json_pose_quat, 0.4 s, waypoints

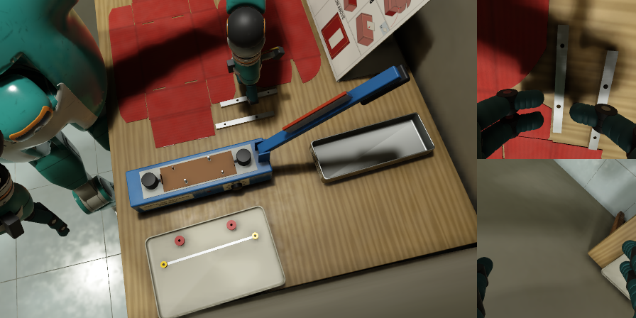R 391 -91 285, 20 -43 -88, -27 84 -48, 126, tips 0 -75 146, 12 74 147, -12 74 147. L 254 435 57, -7 3 -100, 93 -36 -7, 23, tips 0 21 131, 12 -19 133, -12 -19 133. Base. Camera 643 172 829, -30 17 -94, 58 81 -5
{"right": {"position": [0.391, -0.091, 0.285], "rotation": [0.067, -0.160, 0.956, -0.238], "gripper": 0.126, "thumb": [0.000, -0.075, 0.146], "index": [0.012, 0.074, 0.147], "middle": [-0.012, 0.074, 0.147]}, "left": {"position": [0.254, 0.435, 0.057], "rotation": [0.033, -0.825, -0.563, 0.018], "gripper": 0.023, "thumb": [0.000, 0.021, 0.131], "index": [0.012, -0.019, 0.133], "middle": [-0.012, -0.019, 0.133]}, "base": [0.000, 0.000, 0.000]}

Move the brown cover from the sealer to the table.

{"left": {"gripper": 0.126, "thumb": [0.000, 0.102, 0.126], "index": [0.012, -0.102, 0.128], "middle": [-0.012, -0.103, 0.128]}}
